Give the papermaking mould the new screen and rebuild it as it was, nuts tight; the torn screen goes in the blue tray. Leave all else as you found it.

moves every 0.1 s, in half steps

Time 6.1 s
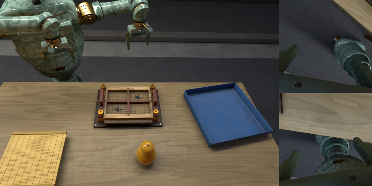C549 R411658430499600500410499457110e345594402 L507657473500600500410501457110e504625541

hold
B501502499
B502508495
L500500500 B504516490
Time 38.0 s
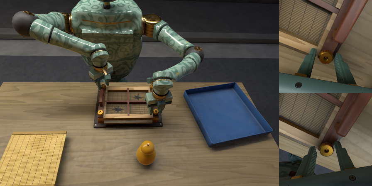C549 R463682416500600500420500439038e397596417 L531682377500600500599500514038e576638433

R499498502501618498500 L499500502500620500500
R501498503502616501500 L499498502500620500500
R501500503502616501500 L500498500498618499500
R500500500501614498500e522468525 L500500500497614501500
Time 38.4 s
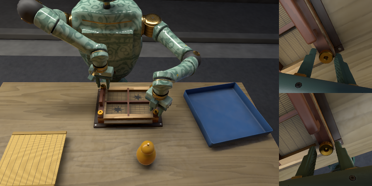C549 R463682416500600500403500524038e403586423 L531682377500600500572500431038e574644432

R499498502501594498500 L499500502499594502500
R499498502500566500474e513482514 L499500502500566500474
R500498500500534500500 L502498501500534500500
L499498502500512500500
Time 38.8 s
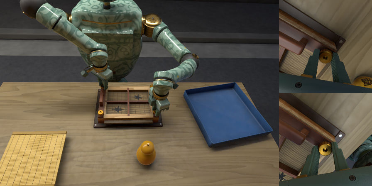C549 R463682416500600500421500561026e406582426 L532682377499600500538500408025e573648432

hold
R499500502500500500500
hold
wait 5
R499500502500476500500 L499498502500476500500
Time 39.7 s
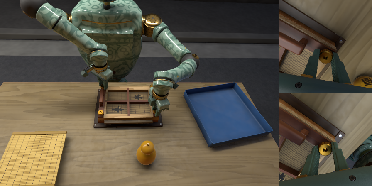C549 R463682416500600500421500562026e406582426 L532682377500600500537500407025e573648432

R499500502500450500500 L499498502500450500500
R499500502500422500500 L499498502500422500500
R500500500500398500500 L499498502501400498500
R500500500498388499500 L497498501503388499500
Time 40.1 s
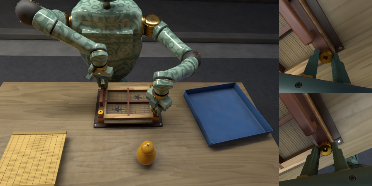C549 R463682416500600500401500511026e401589421 L532682377500600500581500441025e575643432

R500500500498386499500 L497498501502386501500
R503500499497388501500 L498498504502388501500
R503502499497388501500 L498498504502388501500
R503502497498386499500 L497500503502388501500
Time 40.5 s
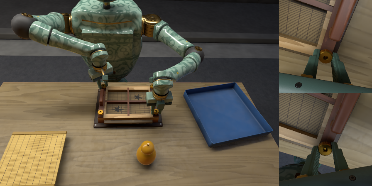C549 R462682416500600501427500432026e395599415 L532682377500600499597500523025e577637433

R503502497496386498500 L497500503504388502500
R503502497496386498500 L497500503504388502500
R503502497496386498500 L495500502504386502500
R503502499496388498500 L495500502501388503500
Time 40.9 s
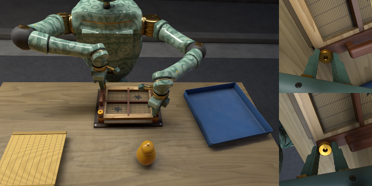C549 R463682416499600501504501400026e392609412 L532682377501600499546500589025e577631433

R503502499496386498500 L497500503501388503500
R503502499498386499500 L497500503502388501500
R502502501500388500500 L497500503502388501500
R502502501500388500500 L497500503501388503500
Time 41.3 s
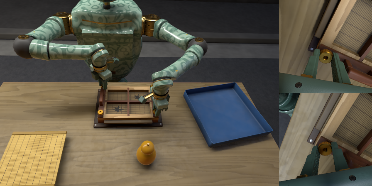C549 R463682416500600500578500438026e391619409 L532682377501600500463501593025e576625433

R502502501500386500500 L497500503501388503500
R499502502498386499500 L497500501502386501500
R499504502498386499500 L497500501502386501500
R499504502500388500500e503554497 L497500501500388500500
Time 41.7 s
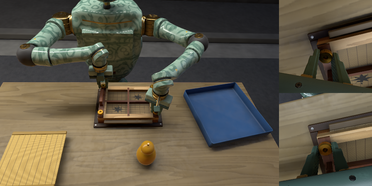C549 R463681416501600499600500508026e390629408 L532682377501600500409501542025e575620433

R497504501499386502500 L497500501500386500500
R497504501499386502500 L497500501500386500500
R497504501499386502500 L498500499500388500500
R497504501499386502500e509554504 L498500499500388500500
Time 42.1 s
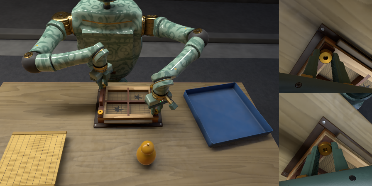C549 R463681416500600500549500587026e392639408 L531682377501600501414501449025e574614434

R497504501499388502500 L498500499500390500500
R496504500500390500500 L500500500500392500500
R496502498500398500500e506526502 L500498500500400500500
R496498498499430502500 L498494499500430500500
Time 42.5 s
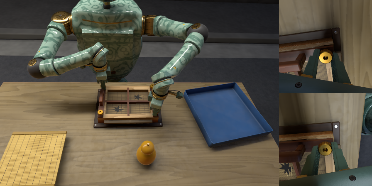C549 R463681416501600500479500598026e393647409 L531682378500600501469501405025e571608434

R496492498499462502500 L500488500498462499500
R496490498499484502500 L500486500498484499500
R498490499 L499490502
hold
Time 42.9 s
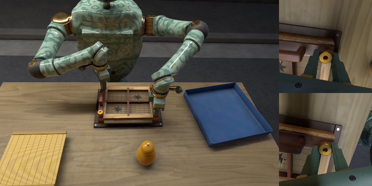C549 R463680416500600500455500589026e394647409 L531680377500600500495500400025e571606435

R498498499500500500500
hold
L498498499
hold
hold
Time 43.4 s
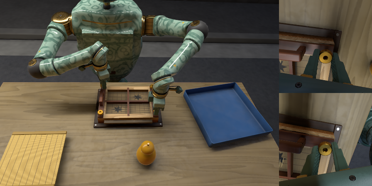C549 R463680416500600500454500589026e394647409 L531680377500600500495500400025e571606434

R498498499 L499498502
R498496499 L499496502
R498492499 L499492502
R498488499 L500488500
R496484500500508500500 L502486501500506500500
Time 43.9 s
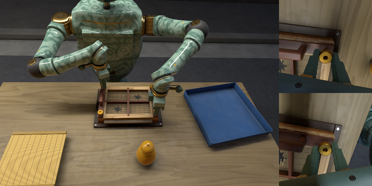C549 R463678416500600500455500589026e394645408 L531678377500600500495500400025e571605435

R495482502500520500500 L504484502500516500500
R488484502500542500500 L510484502500536500500
R480488502500566500500 L517486501500558500500
R471496501500588500500 L526494500500582500500
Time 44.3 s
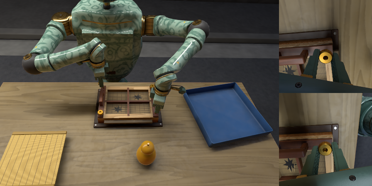C549 R460675416500600500485500599026e390638408 L533675377500600500468500405025e573606436

R467502501500600500500 L535502500500596500500
R462506501501608498500 L539508499500604500500
R462510501501610498500e453472515 L539510499500606500500e524532510
R462512503502610501500e457478514 L537512500498608499500e521530511
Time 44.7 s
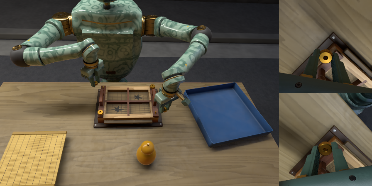C549 R453677416501600500560500580026e380631411 L542677377500600501411500454025e579614438

R464514502502608501500e463474515 L535516500498608499500
R471520501500610500500 L530522502500608500500
R480526502500610500500 L522526500500608500500
R488530502500610500500 L513532501498606499500
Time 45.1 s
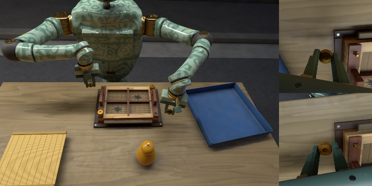C549 R446682416500600500600500509026e373625414 L548681377500600501406500533025e582622440

R493534501500610500500 L506536500498606499500
R496536500501608498500 L504538500498606499500
R496536500501606498500 L504538500498602499500
R497536501503594499500 L502536501498588499500
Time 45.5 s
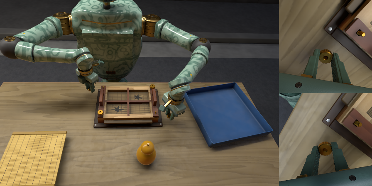C549 R445690416500600500574499433026e373623414 L549690377501600500457500591025e584631440

R499534502500578500500 L501536503500572500500
R499532502500552500500 L501532503500546500500
R497528501500528500500 L500526500498524499500
R497520501500512500500 L500520500
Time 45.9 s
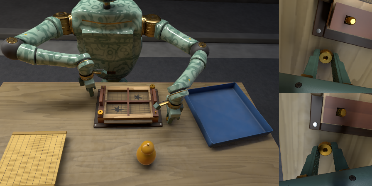C549 R445697416500600500540500408026e374624414 L550697377501600500494500600025e584636440

R499514502 L499512502499502502500
R501508503 L499508502
R499510502 L500506500500500500500
R500510500 Le499494497
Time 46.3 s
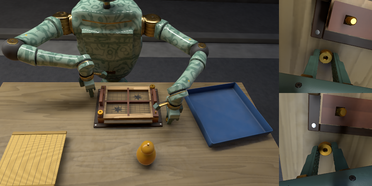C549 R445698416500600500538499408026e374625413 L550699377500600499495501600025e584637440

hold
hold
hold
R500508500 L500504500
R499504502 L500502500
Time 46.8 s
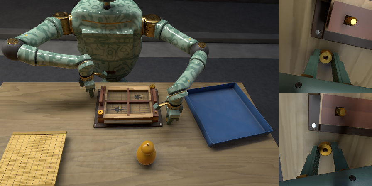C549 R445698416500600500538500408026e374625413 L550699377501600499495501600025e584636440

R499502502 L499500502
R499500502500500500511 L499498502500500500512
hold
hold
hold
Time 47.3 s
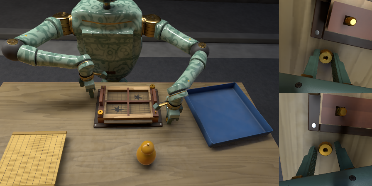C549 R445698416500600500538500408037e374625413 L550699377501600500495500600025e584636440

hold
hold
hold
hold
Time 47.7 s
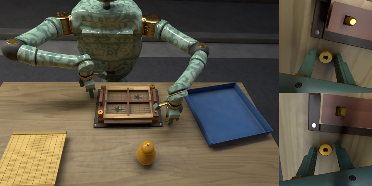C549 R445698416500600500538500408037e374625413 L550698377501600500495500600037e584636440

R500490500 L500490500
R500476500500504500500 L499478502500504500500
R501454498500518500500 L498456506500518500500
R503434493500534500500 L496434509500532500500
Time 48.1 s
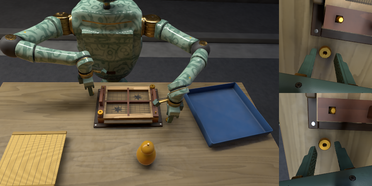C549 R445693416500600500533500406037e374621414 L549694377501600500501500600037e584634441

R507418488500556500500 L494416515500552500500
R510412482500574500497 L489410521500570500497
R515420469501586498500 L484420532500582500500
R522440457501590498500 L479440545503586499500
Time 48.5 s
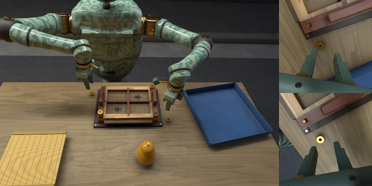C549 R447673410500600500472500404034e376604418 L546674383500600499556501583034e586628443

R529464443503592499500 L472462560503586499500
R534480430502594501500 L468480571500588500500
R536490424500594500500 L465494578500586500500
R537496422498594499500 L463498582502586501500
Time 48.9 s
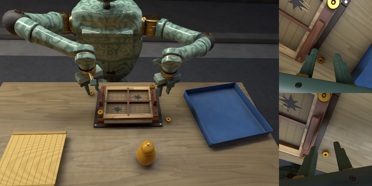C549 R454670397500600501421500439034e387596418 L540670396501600499592500539034e589628448

R537498422498592499500 L461498581502588501500
R535498423500590500500e559514484 L462500579502588501500
R531500431498586499500e546532478 L468502571502580501500
R526506444498576499500e536532483 L472504560502570501500
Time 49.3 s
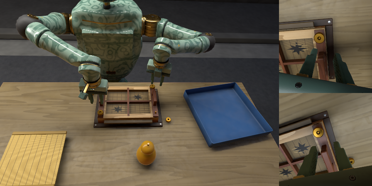C549 R463669379500600500401500510034e400598415 L532669414500600499595499469034e592630451

R518506462498554499500e526530485 L480506542502550501500
R511506479498534499500 L487506525502532501500
R504506491500516500500 L493502512502516501500
L498500506
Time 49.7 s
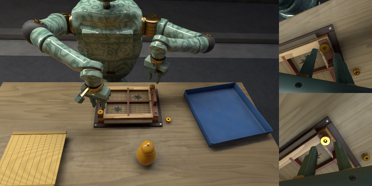C549 R465670374500600500405500532034e405602413 L530670419500600500586500449034e592631451

hold
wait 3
L500500500
hold
hold
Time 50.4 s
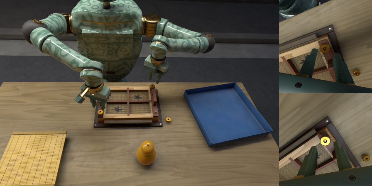C549 R465670374500600500405500532034e404603413 L530670419500600500586500450034e592631451

R499502502500514500500 L500502500500516500500
R499506502500532500500e497500501 L498506499500536500500
R501512503500558500500e498504499 L498512499500564500500
R501518503501580498500e500512494 L496516498500590500500
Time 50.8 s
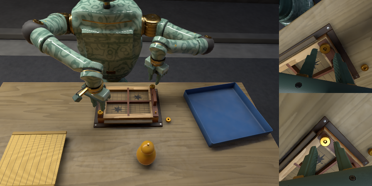C549 R465672374500600500416500554034e404603413 L530672418500600500569500428034e592634451

R501522503501586498500 L496518498500602500500
R502524501500580500500 L496522498500598500500
R502526501500558500500 L498526499499578502500
R501530503500534500500 L500530500499552502500
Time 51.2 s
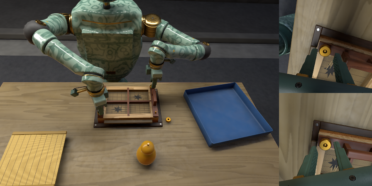C549 R465677375500600500455500589034e406603413 L529676418500600501512501401034e590643449

R499528502500514500500 L499528502498524499500
R500524500 L499526502498508499500
R499518502 L499520502
R499512502 L499516502
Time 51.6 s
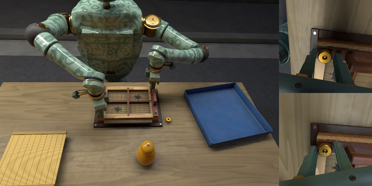C549 R465683375500600500464500593034e407605412 L529683418500600500495500400034e590648451

R500508500 L500510500
R500506500 L500508500
hold
hold
R500502500 L499504502
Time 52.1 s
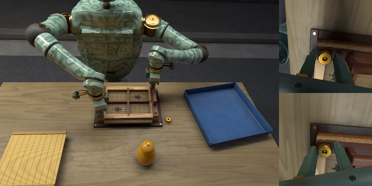C549 R465683375500600500464500593034e407606412 L529683418500600499495499400034e590648451

R500500500 L499502502
R498496499 L499498502
R498494499 L498494504
R500494500
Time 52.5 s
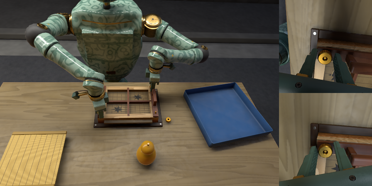C549 R465683374500600500464500593034e407605412 L529683418500600500495500400034e590648451

hold
R502498501500500500478 L502498501500500500478
R500498500
hold
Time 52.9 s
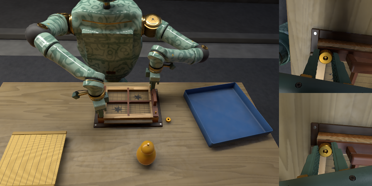C549 R465683374500600500464500593025e407605412 L529683418500600500495500400026e590648451

hold
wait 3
R499498502498476499500 L499500502500474500500
R499498502498446499500 L499500502500444500500
R499498502498416499500 L499498502500416500500
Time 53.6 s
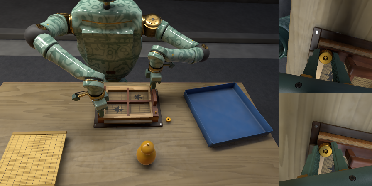C549 R465683375500600500447500585025e406607411 L529683418500600500515500401026e590646451

R500498500497394501500 L499498502502394501500
R500498500497384501500 L500498500503384499500
R498498499498382499500 L499498502503382499500
R498498499498382499500 L499498502502382501500
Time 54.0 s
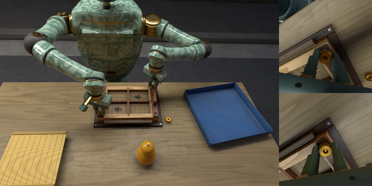C549 R465683375500600501401500516025e402615409 L529683418500600499584499446026e592640451

R497498501498384499500 L499498502502382501500
R497498501498382499500 L499498502502382501500
R497498501498380499500 L499498502502382501500
R497500501498382499500 L499498502502380501500
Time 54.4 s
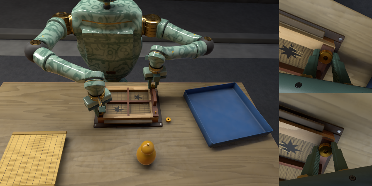C549 R465683375500600500426500432025e401623408 L529683418501600499595500532026e592635452

R497500501498384499500 L499498502502382501500
R497500501498382499500 L499498502502382501500
R497500501498380499500 L499498502502382501500
R496500500498382499500 L497498501502382501500
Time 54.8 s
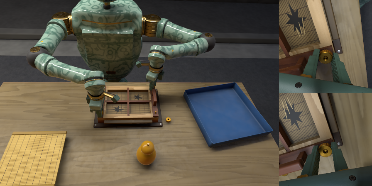C549 R465682375500600500507500400025e400631407 L529683418501600499534500594026e592630452

R496500500498382499500 L497498501502382501500
R496500500498382499500 L497498501502382501500
R496500500497382501500 L497498501501380503500
R496500500497382501500 L497498501501380503500
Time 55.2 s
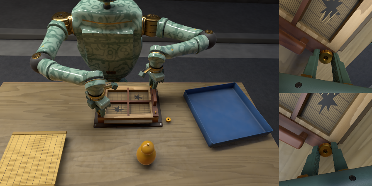C549 R466682375500600501582500443025e401638407 L529683418501600500447501585026e592626452

R496500500498382499500 L497498501501382503500
R496500500498382499500 L497498501502382501500
R496500500498380499500 L497498501500382500500
R496500500498382499500 L497498501500382500500
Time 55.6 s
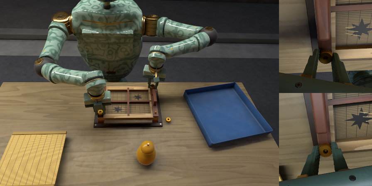C549 R466682375500600501596500529025e403644408 L529683418501600500401501512026e592622452

R496500500498382499500 L499498502500382500500
R496500500498382499500 L500498500500382500500
R496500500498386499500e501512503 L500498500500384500500
R496500500498406499500 L499498502500406500500
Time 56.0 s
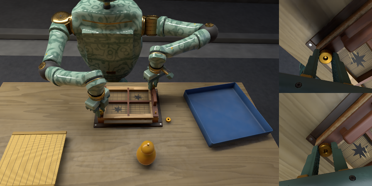C549 R466682375500600500538500592025e405649409 L529682418500600500429500430026e591617453

R496500500500432500513 L499498502500434500512
R496500500500464500500 L499498502500464500500
hold
hold
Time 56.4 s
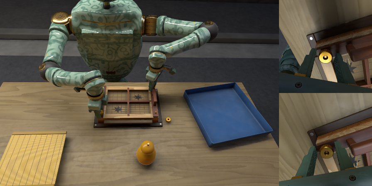C549 R465682374500600500507500600038e405651409 L529682418500600500454500411038e591616453

R501500503500500500500
hold
hold
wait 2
R502498501
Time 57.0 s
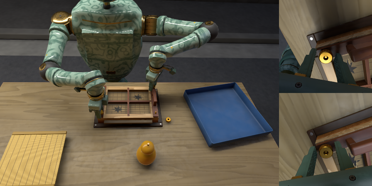C549 R465682375500600500507500600038e405651409 L529682418500600500454500411038e591616453

hold
hold
R500498500
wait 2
R499498502500524500500 L499500502500524500500
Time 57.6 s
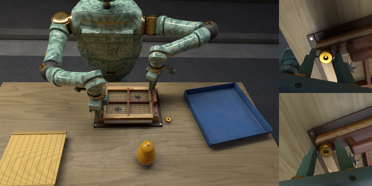C549 R465682374500600500509500600038e405651409 L529682418500600500452500413038e591616453

R499498502500554500500 L499500502500554500500
R500500500500584500500 L499500502500584500500
R500500500500606500500 L500500500500606500500
R499498502500616500500 L500498500500616500500
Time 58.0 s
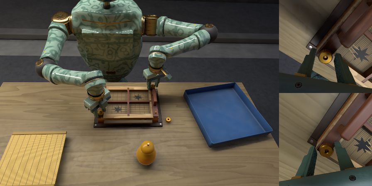C549 R465682374500600500570500571038e403645408 L529682418500600500407501462038e591619453

R499498502501618498500 L499498502499618502500
R500498500499618497500 L499500502499620502500
R500498500500618500500 L500500500498618499500
R499498502500618500500 L500500500498618499500
